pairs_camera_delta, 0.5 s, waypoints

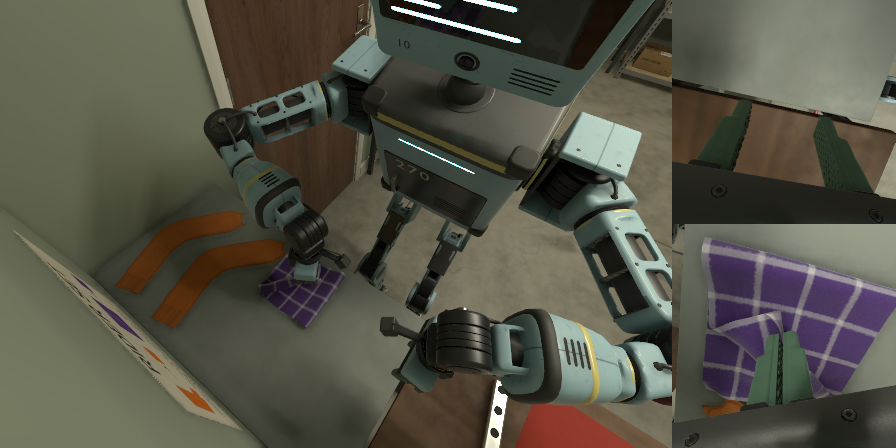R -66 137 832, -2 59 81, -11 80 -59, 2. L 134 258 618, -18 47 86, 58 -65 48, 53. Base. Camera 1617, 2 -59 -81

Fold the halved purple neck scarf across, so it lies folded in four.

R: position x=-13 y=-24 z=+12 rotation rx=+1.8 ry=-13.4 rz=-13.5 grip=-2
